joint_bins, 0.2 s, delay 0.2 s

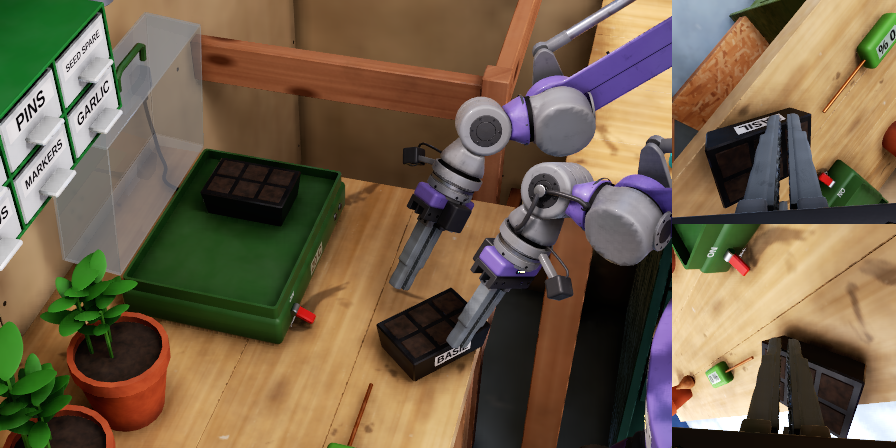R joints -20 -2 117 22 56 -128, 394 61 78, 32 48 -82, -57 -59 -57, 6. L joints -26 -24 113 -33 72 -7, 296 145 77, 39 33 -86, 53 69 50, 6. Torso joints 289. Camera 152 1106 1120, 23 -72 -66, -96 -29 -2

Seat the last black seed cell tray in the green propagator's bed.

128 130 132 128 128 128 25 128 130 133 128 128 128 25 128
